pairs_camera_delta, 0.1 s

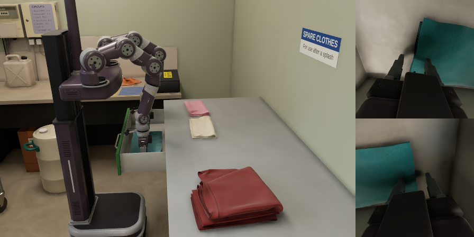R -183 201 1730, 1 92 38, 4 38 -92, 56. L -198 70 2046, 1 92 38, 4 38 -92, 56. Base. Camera 1534, -2 -92 -38

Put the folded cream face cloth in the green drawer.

R: position x=+1 y=+1 z=-17 rotation rx=-0.1 ry=+0.0 rz=-0.1 | L: position x=-1 y=-11 z=+13 rotation rx=+0.1 ry=+0.0 rz=+0.1 | base forward=+0 left=+0 turn_left=+0.0
